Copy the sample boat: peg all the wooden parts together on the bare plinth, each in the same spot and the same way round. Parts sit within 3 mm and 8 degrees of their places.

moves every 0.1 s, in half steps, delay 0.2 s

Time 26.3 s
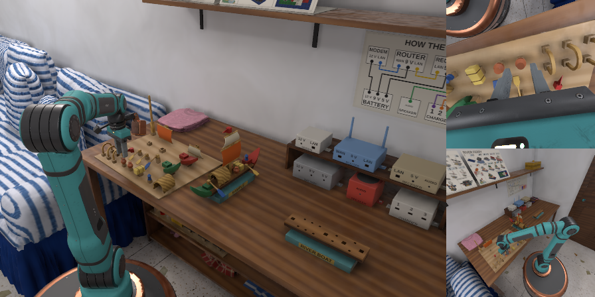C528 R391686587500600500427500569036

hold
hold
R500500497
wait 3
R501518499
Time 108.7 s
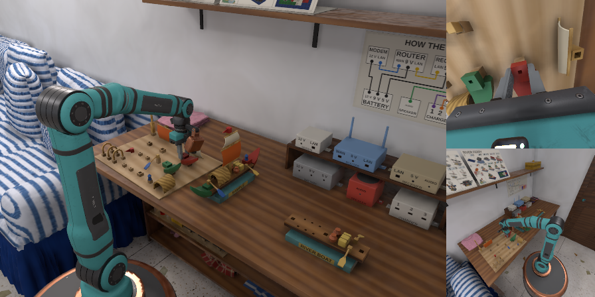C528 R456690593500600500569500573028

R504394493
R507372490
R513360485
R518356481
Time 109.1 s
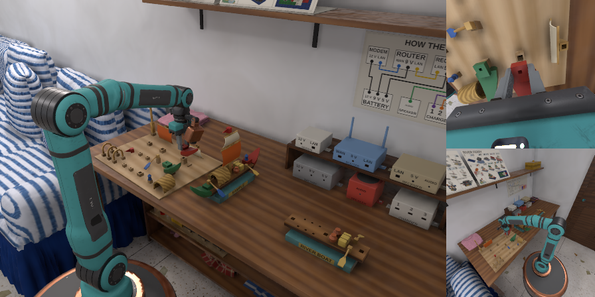C528 R456675592500600500569500573028

R523358472
R529358467
R537362457
R545368452
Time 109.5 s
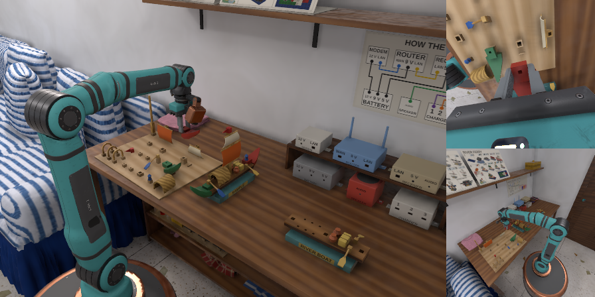C528 R460652589500600501569500573028

R553374445
R560380438
R566388430
R572398422
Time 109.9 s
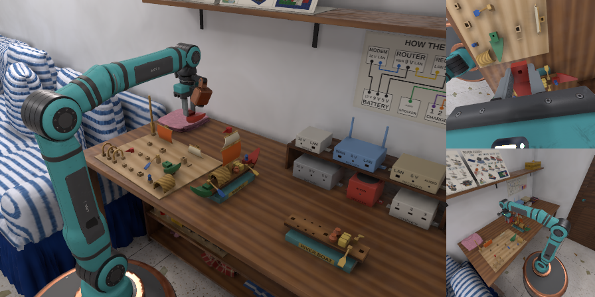C528 R468632581499600501569500573028

R578408416500498500500
R582416412
R587426408
R592434405
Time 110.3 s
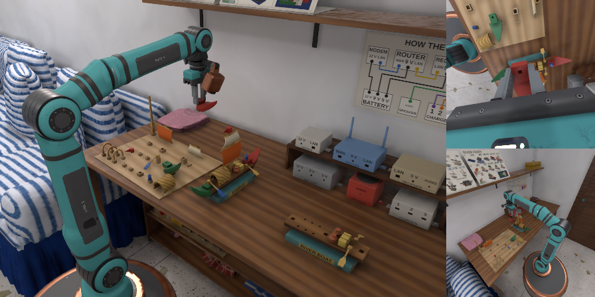C528 R480617568499600501568500573028

R595444402
R596452398
R598460397499498499500
R599466395
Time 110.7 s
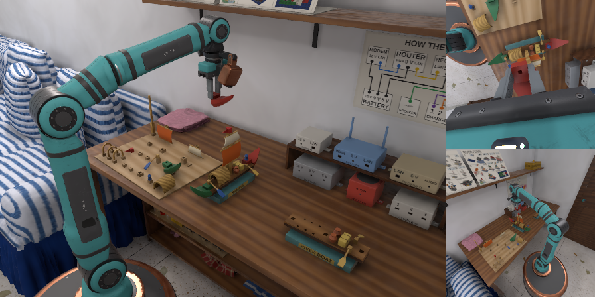C528 R495607553499600501568500573028

R601474397
R602478395
R602484395
R603488394
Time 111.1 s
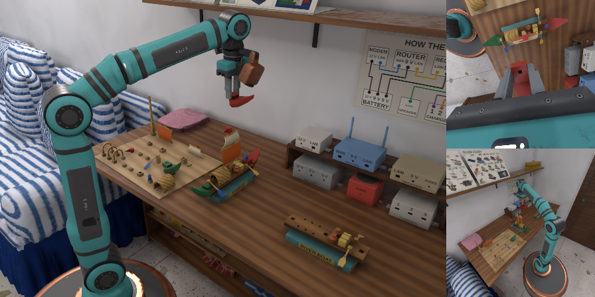C528 R511602537499600501567500574028

R603494394499498499500
R603498394
R601502394
R601504394
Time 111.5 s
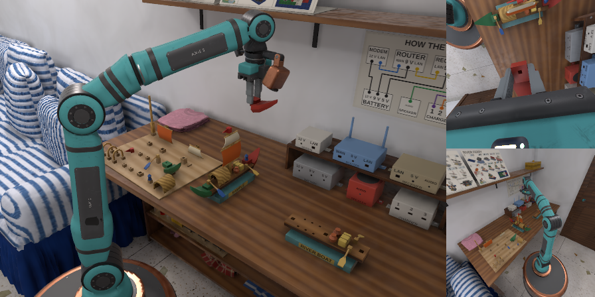C528 R528601520499600501567500575028

R601508394
R601512394
R600518396
R600522396499498499500
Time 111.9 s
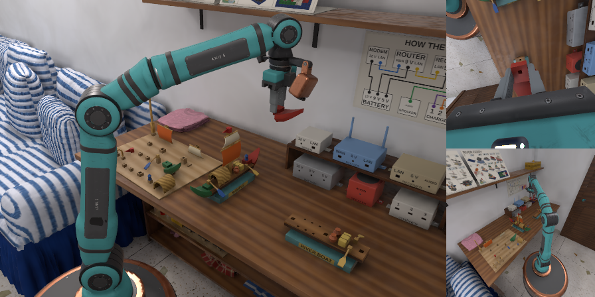C528 R545602503499600501567500575028

R598526397
R597532398
R596538400
R595544402
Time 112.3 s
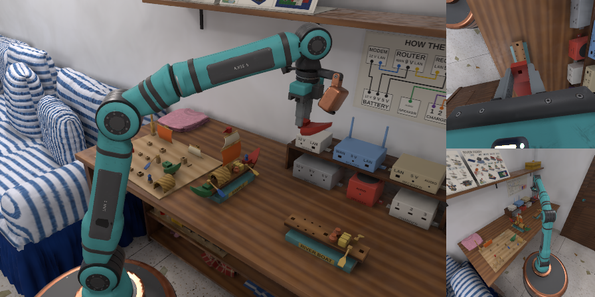C528 R561606487499600501566500575028

R593552403
R589560404500498500500
R586570410
R580580415
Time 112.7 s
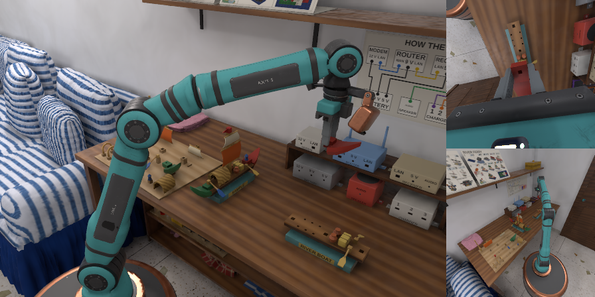C528 R577614471499600501566500575028

R574590421
R568600426
R562608434
R556616442
